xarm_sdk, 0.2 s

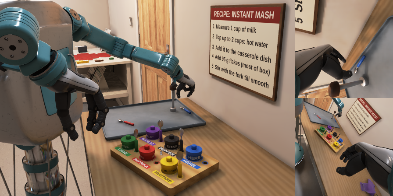R 378 -348 302, 0 1 -100, 50 87 0, 28, tips 15 26 125, 24 68 125, 6 69 125. L 478 541 97, -24 38 -89, -86 -51 0, 22, tips 15 -20 125, 15 -70 126, 6 -44 75. Base. Camera 632 -823 530, -23 92 -31, 97 23 -5
right.set_servo_cartesian([377.6, -348.4, 302.3, 179.7, -0.2, 150.2])
right.set_gripper_position(245)
right.move_thumb(15.1, 25.5, 124.6)
right.move_index(24.3, 67.7, 124.9)
right.move_middle(5.9, 68.8, 125.2)
left.set_servo_cartesian([477.9, 541.1, 96.6, 179.7, 26.8, -59.2])
left.set_gripper_position(199)
left.move_thumb(15.4, -19.6, 124.5)
left.move_index(15.5, -70.4, 125.8)
left.move_middle(6.2, -43.7, 74.6)
base.move(0.0, 0.0, 0.0)

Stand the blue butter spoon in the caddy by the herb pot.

right.set_servo_cartesian([378.0, -348.5, 302.0, 179.8, -0.2, 150.2])
right.move_thumb(14.9, 25.4, 124.6)
left.set_servo_cartesian([476.5, 552.4, 70.2, 180.1, 28.9, -56.8])
left.set_gripper_position(140)
left.move_thumb(15.4, -24.6, 124.5)
left.move_index(15.4, -66.9, 125.8)
left.move_middle(6.1, -43.2, 74.5)
